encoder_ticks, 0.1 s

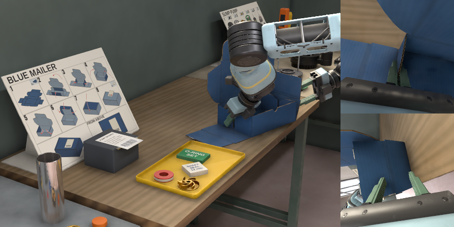R joints 10 52 -34 129 22 -18 92, 375 -144 853, 65 67 -37, -13 -39 -91, 57. L joints 104 30 -123 106 28 -49 93, 521 107 805, 57 -19 -80, -31 -95 1, 2. Torso joints 458. Base. Camera -187 1602 1436, 50 -79 -34, -85 -53 0
2159,2640,1666,3515,2296,1842,3094,57,3229,2385,647,3250,2362,1485,3107,2,458,0,0,2048

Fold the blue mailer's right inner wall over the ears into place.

2262,2607,1618,3517,2312,1734,3094,62,3228,2385,647,3248,2359,1489,3105,0,458,0,0,2048
